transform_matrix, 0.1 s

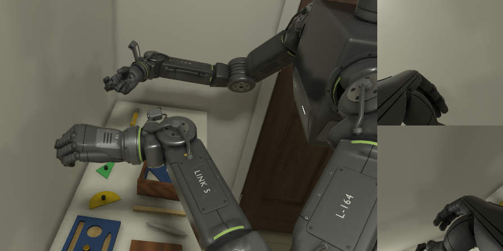R 578 -113 1109, -3 85 52, 65 42 -64, 24, tips 13 21 104, 20 56 105, 5 57 105, -8 34 56, -18 33 50. L 560 224 1128, 72 -11 -69, -67 -39 -64, 20, tips 15 0 104, 17 -32 94, 4 -34 92, -9 -32 89, -18 -35 82. Base. Camera 338 636 1516, 3 -82 -57, -99 -12 12
right matrix: 0.761 0.647 -0.032 0.578 -0.317 0.415 0.853 -0.113 0.565 -0.639 0.522 1.109; gripper: 0.024; thumb: 0.013 0.021 0.104; index: 0.020 0.056 0.105; middle: 0.005 0.057 0.105; ring: -0.008 0.034 0.056; little: -0.018 0.033 0.050
left matrix: 0.197 -0.666 0.719 0.560 -0.915 -0.389 -0.109 0.224 0.352 -0.636 -0.686 1.128; gripper: 0.020; thumb: 0.015 0.000 0.104; index: 0.017 -0.032 0.094; middle: 0.004 -0.034 0.092; ring: -0.009 -0.032 0.089; little: -0.018 -0.035 0.082
base: 0.000 0.000 0.000

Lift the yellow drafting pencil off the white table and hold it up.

right matrix: 0.831 0.527 0.176 0.585 -0.489 0.544 0.682 -0.135 0.263 -0.653 0.710 1.104; gripper: 0.022; thumb: 0.013 0.021 0.105; index: 0.020 0.058 0.106; ring: -0.008 0.033 0.056; little: -0.017 0.033 0.050
left matrix: 0.208 -0.691 0.693 0.564 -0.951 -0.309 -0.023 0.193 0.230 -0.654 -0.721 1.071; middle: 0.004 -0.033 0.092; ring: -0.008 -0.033 0.090; little: -0.018 -0.036 0.083
